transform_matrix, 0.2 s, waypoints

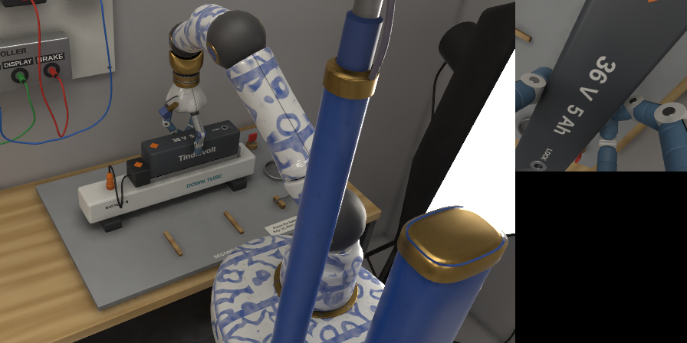R 558 38 993, -3 -3 -100, 100 7 -3, 39, tips 0 -54 146, 3 13 139, -8 13 140. Base. Camera -475 548 1797, 65 -46 -61, -50 -86 11
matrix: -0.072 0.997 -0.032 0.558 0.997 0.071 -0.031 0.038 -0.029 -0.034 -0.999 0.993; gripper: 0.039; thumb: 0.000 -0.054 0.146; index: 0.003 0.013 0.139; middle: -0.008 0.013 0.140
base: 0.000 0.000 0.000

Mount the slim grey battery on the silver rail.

matrix: -0.070 0.997 -0.037 0.558 0.997 0.069 -0.033 0.038 -0.030 -0.039 -0.999 0.991; gripper: 0.025; thumb: 0.000 0.005 0.122; index: -0.007 -0.019 0.120; middle: 0.005 -0.017 0.119
